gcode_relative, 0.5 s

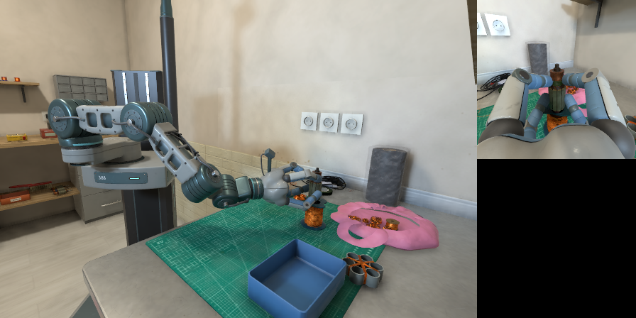R 281 662 135, -24 97 2, 69 18 -70, 37, tips 0 -22 155, 26 0 156, 0 33 156, -31 0 156. Camera 920 447 356, -97 0 -23, -1 100 2

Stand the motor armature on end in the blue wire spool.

G91 G1 X0.3 Y-0.2 Z-8.6 A0.0 B0.0 C0.0 S22.1
M100 (thumb) 0.0 -5.0 3.3
M100 (index) 7.9 -0.5 7.5
M100 (middle) -0.5 8.4 7.0
M100 (ring) -8.5 -0.5 7.0
